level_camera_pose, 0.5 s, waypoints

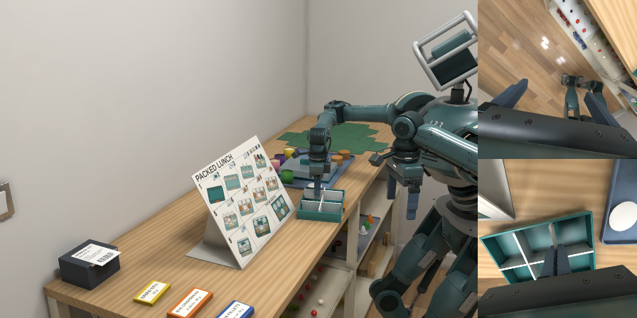R 261 701 1591, 1 100 0, 27 0 96, 3. L 394 531 1107, 0 100 0, -10 0 99, 110. Base. Camera 751, -1 34 94, 100 3 0
R565675648501600500527500596003 L598633527500600500490500599110 B500500500

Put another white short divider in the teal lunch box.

R566679648501600500527500596018
